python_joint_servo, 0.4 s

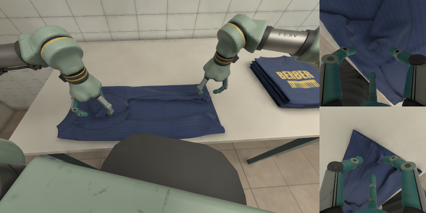R joints 100 29 -100 100 -117 97 27, 520 -111 83, 10 2 -99, -96 -25 -11, 56, tips 0 -36 147, 31 18 147, -31 18 147. L joints 97 70 -90 138 -120 113 47, 326 301 89, 0 0 -100, 97 26 0, 88, tips 0 52 146, 45 -26 147, -45 -26 147. Torso joints 265. Base. Head 11 54. Camera 97 16 490, 57 11 -81, 20 -98 0
right.servo_j([1.753, 0.506, -1.739, 1.754, -2.035, 1.686, 0.472])
right.gripper.move(0.056)
right.move_thumb(0.000, -0.036, 0.147)
right.move_index(0.031, 0.018, 0.147)
right.move_middle(-0.031, 0.018, 0.147)
left.servo_j([1.700, 1.213, -1.569, 2.414, -2.102, 1.978, 0.814])
left.gripper.move(0.088)
left.move_thumb(0.000, 0.052, 0.146)
left.move_index(0.045, -0.026, 0.147)
left.move_middle(-0.045, -0.026, 0.147)
torso.move(0.265)
base.move(0.000, 0.000, 0.000)
head.move(0.199, 0.948)

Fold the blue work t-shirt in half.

right.servo_j([1.751, 0.532, -1.728, 1.810, -2.042, 1.704, 0.564])
right.gripper.move(0.065)
right.move_thumb(0.000, -0.040, 0.147)
right.move_index(0.036, 0.020, 0.147)
right.move_middle(-0.036, 0.020, 0.147)
left.servo_j([1.696, 1.128, -1.571, 2.363, -2.098, 1.967, 0.761])
left.gripper.move(0.071)
left.move_thumb(0.000, 0.045, 0.146)
left.move_index(0.037, -0.022, 0.146)
left.move_middle(-0.037, -0.022, 0.146)
